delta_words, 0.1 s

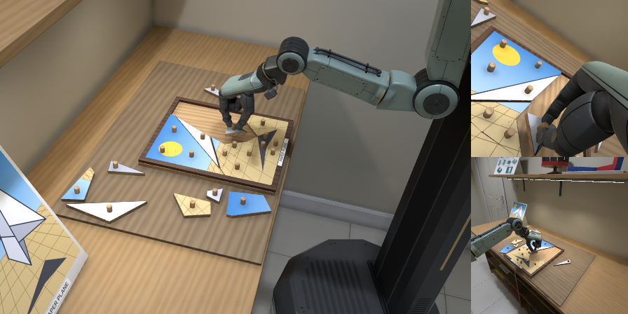R 65 815 1117, 0 100 0, -91 0 41, 0, tips 20 42 149, 22 68 151, 8 53 80, -13 50 72. Base. Camera 895, 5 64 77, 100 -8 0

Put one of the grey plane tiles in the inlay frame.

R down 17 tipaway 0 close 1t501506498i501493498m500499500r500500501 B500500500
